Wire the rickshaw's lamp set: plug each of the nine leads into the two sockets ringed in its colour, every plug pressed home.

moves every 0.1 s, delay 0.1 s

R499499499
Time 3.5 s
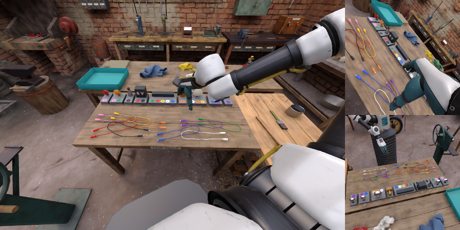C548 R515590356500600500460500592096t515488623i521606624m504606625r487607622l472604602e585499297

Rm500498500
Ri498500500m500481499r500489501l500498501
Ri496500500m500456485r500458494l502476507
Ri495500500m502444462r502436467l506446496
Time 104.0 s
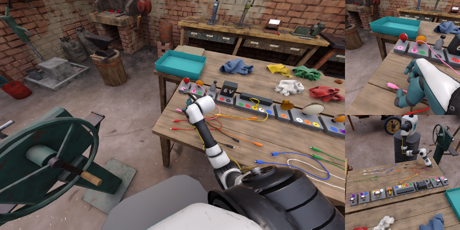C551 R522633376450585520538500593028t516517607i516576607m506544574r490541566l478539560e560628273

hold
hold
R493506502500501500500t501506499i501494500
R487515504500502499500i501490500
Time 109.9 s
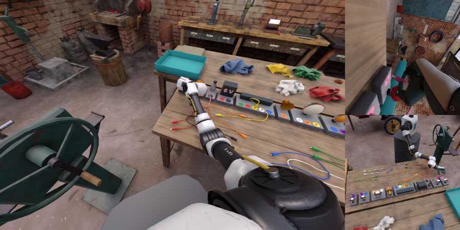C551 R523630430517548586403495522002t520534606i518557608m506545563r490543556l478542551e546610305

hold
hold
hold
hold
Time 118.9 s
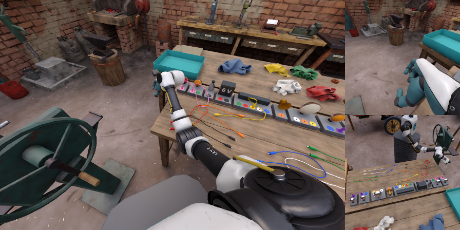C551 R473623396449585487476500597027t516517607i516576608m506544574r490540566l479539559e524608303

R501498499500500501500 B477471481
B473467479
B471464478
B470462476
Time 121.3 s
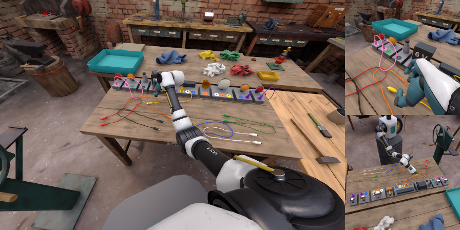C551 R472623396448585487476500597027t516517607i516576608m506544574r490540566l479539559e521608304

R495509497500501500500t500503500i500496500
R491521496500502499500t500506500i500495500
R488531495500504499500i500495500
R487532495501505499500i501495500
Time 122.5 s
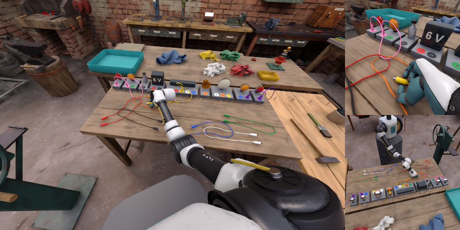C551 R464648394449586491483500599012t517527606i518564607m506544574r490540565l479539559e515612297

Rt500499502i499504502m500500502r500500501l500500501
hold
Rt500496502m500500502
Rt500496501r500500501
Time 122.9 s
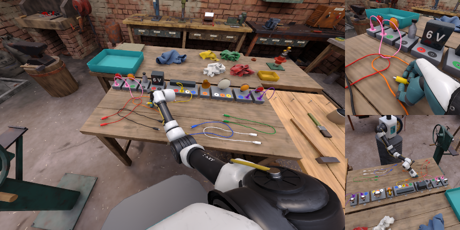C551 R464648394449586491483500599010t518529606i517565607m506543574r490540565l478539559e515612297

Rt500504500i501495500
Rt500504500
hold
Rt499503500i500495500
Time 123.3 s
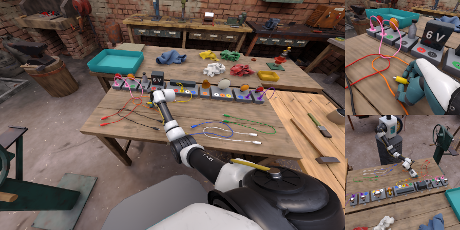C551 R464648394449586491483500599007t518530606i518562608m506543574r490540566l478539559e515612297

Ri500495500
Ri500495500
Rt500500499i501498499
Rt500503498i501496498m500500498r500500498l501500498
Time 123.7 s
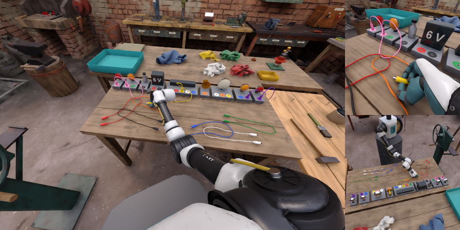C551 R464648394449586491483500599003t518532607i518558608m506543574r490540566l478539559e515612297

Rt500504498i501495498m500500497r500500497
Rt500503499i500497499m500500497l501500497
Rm500500497r500500497
Rm500500497l500500498
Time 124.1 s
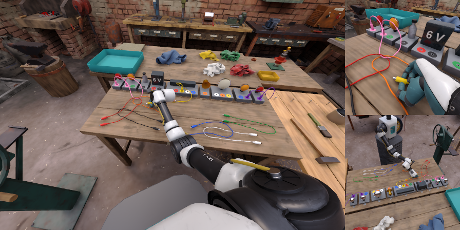C551 R464648394449586491483500599002t518533606i519558608m506543571r490540563l479539557e515612297

Rm500500497r500501498l500501498
R502495499t500504498i501495498
R507488498t500507496i501492496m500501498r500501498
R516481497501500498500t500506497i501493496m500500497r500501497l500501498
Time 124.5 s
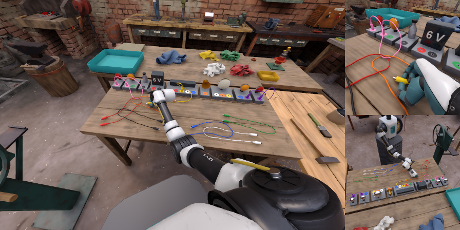C551 R464648394449586491483500599002t518533606i518558608m506543568r490541561l479540555e515613297

R527478495502500495500t500505498i501494497m500500497
R540479494503499492500i501493497m500500497r500501497l500501498
R552481492504498489500l500501498
R561483491506497486500t501507497i502492496m500501498
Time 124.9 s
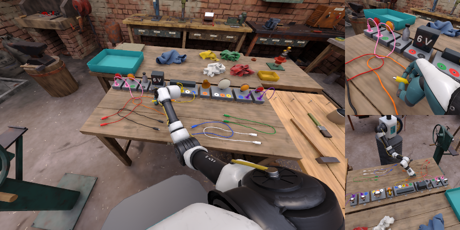C551 R475641392455589493483499598002t518534606i518558608m506544565r490542558l478541553e521616295

R565486489507496484500t501508496i502491495r499501499
R566488489507496482500t501509495i502490494r499501499
R566490489507496480500t501511494i501489493
R565491489508496479500t501512494i502488493
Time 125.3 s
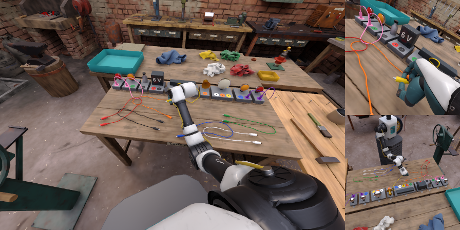C551 R506635389479598502477493597002t518534606i519557608m506545563r490543556l478542551e541621292

R565492489508495478500
R565493489508495478500
R566494489509495477500t501510495i502489494
R566496489509496477500t501506497i501493496m500500499r500501499l500500499
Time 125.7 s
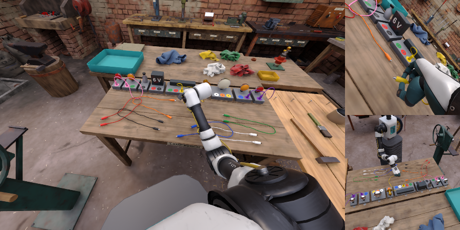C551 R534633385509599513468490594002t518534606i519557608m506545563r490543556l478542551e562621286

R566496489509496477500t501504498i501495497
R566497490509496477500
R567497491509496477500i501494497
R567496495509496478500
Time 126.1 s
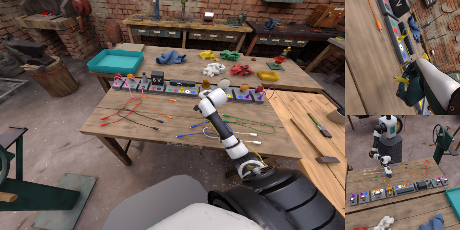C551 R559632382535590526460490591002t518534606i518558608m506545562r490543556l478542550e582616279

R567495500509496479500
R565495509508495480500
R560494521507496481500
R552493533507497482500
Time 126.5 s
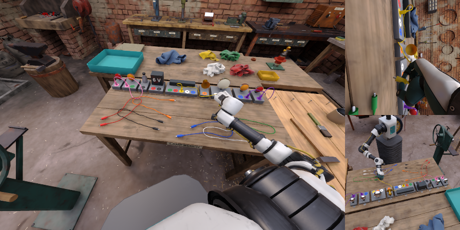C551 R587630384558572539452492587002t518534606i518558608m506545562r490543556l478542550e607593273

R536495540506498486500t500506498i501493497
R523497544505498488500t500507497i501491496
R515500544504498490500t501509496i502490495
R510503540503498493500t501510495i502489494
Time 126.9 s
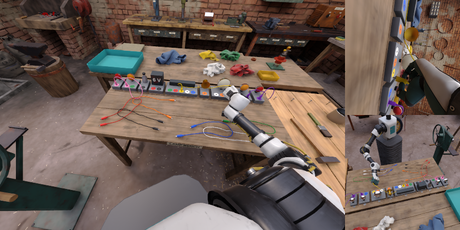C551 R605628399570555546447496585002t518534606i518557608m506545562r490543556l478542550e600600279

R505505530502499496500t501512494i502488493
R502505520
R499503509501500499500
Rt501508496i502492495
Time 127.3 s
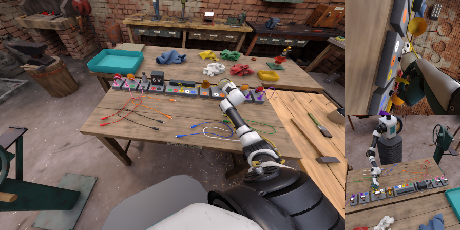C551 R609630412573549549445498584002t517534606i518557608m506545562r490543556l478542550e586607290

Rt501505498i501494497
hold
R499498499501500500500
R499500501502499499500
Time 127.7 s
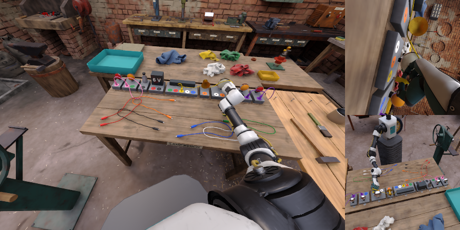C551 R609630413573548549445497584002t518534606i518557608m506545562r490543556l478542550e585607291

R499502501503499499500
R499503500
R499503499
R499503498
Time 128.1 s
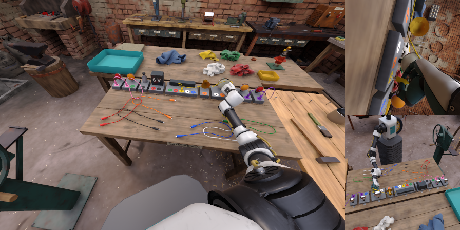C551 R609632414573546551445495583002t518534606i518557608m506545562r490543556l478542550e583608291

R499503498
R500504498
R501504498
R501504498t501507497i501492496
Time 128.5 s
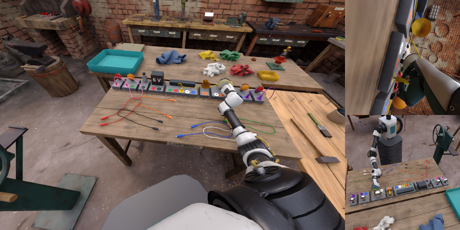C551 R609633414573546551444495583002t517534606i518557608m506545562r490543556l478542550e583608291

Rt502508496i502491495
Rt502510495i502490494
Rt502511495i502488494
R500501498t503512494i503487493
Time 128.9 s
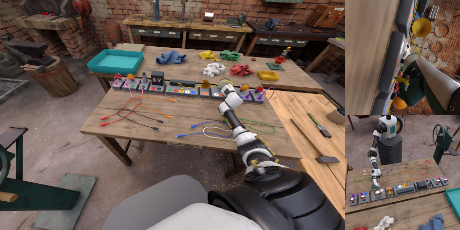C551 R609634414573546551444495583002t516534606i518557608m506545562r490543556l478542550e583608291

R499497498
R499493499
R500490499
R500489499t501510496i502490495
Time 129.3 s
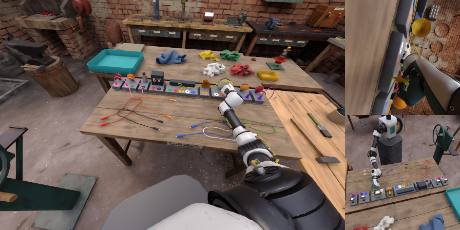C551 R609633414573546551445495583002t518534606i518557608m506545562r490543556l478542550e583608291

Rt501506498i501493497
R499496498t501505498i501494497
hold
hold
